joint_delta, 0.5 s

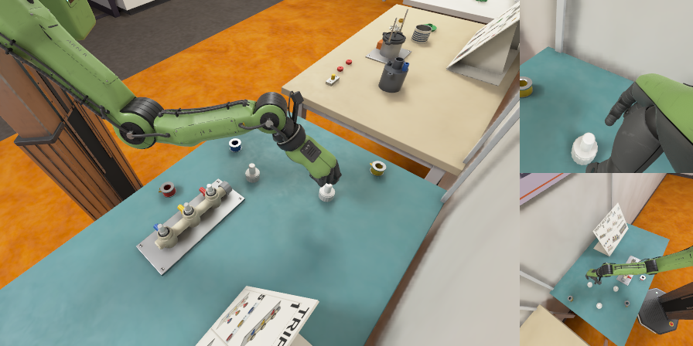R joints 33 15 68 -65 47, 679 -317 99, 19 21 -96, 71 -71 -1, 34, tips 15 13 124, 15 80 125, 7 44 74, -10 41 66. Torso joints 814. Base. Camera 520 -742 641, 1 63 -77, 100 -6 -4

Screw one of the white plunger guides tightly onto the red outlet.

R538491385592499499t500500500i500500500m500500500r500500500
